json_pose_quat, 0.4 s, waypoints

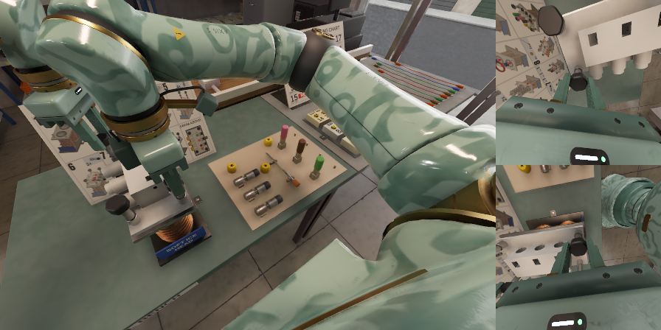R 384 -37 243, 0 0 -100, -100 -7 0, 30. L 574 54 244, -1 0 -100, -88 47 0, 30. Base. Camera 150 -43 516, 54 -35 -76, -54 -84 0
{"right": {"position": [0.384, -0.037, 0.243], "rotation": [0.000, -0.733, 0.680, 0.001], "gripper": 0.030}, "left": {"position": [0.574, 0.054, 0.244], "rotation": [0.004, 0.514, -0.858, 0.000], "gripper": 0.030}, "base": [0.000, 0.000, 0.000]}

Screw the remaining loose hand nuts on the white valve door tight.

{"right": {"position": [0.384, -0.037, 0.246], "rotation": [0.000, -0.720, 0.694, 0.001], "gripper": 0.020}, "left": {"position": [0.574, 0.055, 0.245], "rotation": [0.005, 0.497, -0.868, 0.000], "gripper": 0.020}}
